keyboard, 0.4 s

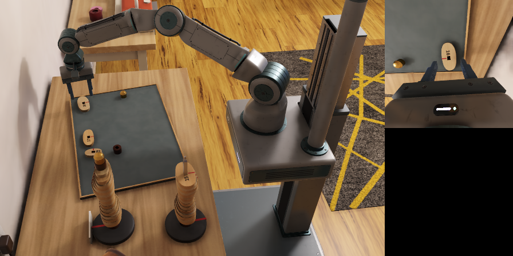R -411 952 1232, 0 100 -1, -95 0 -32, 58. Base. Camera 1014, 0 67 74, 100 -1 0

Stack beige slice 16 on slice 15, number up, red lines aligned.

> f1 q1
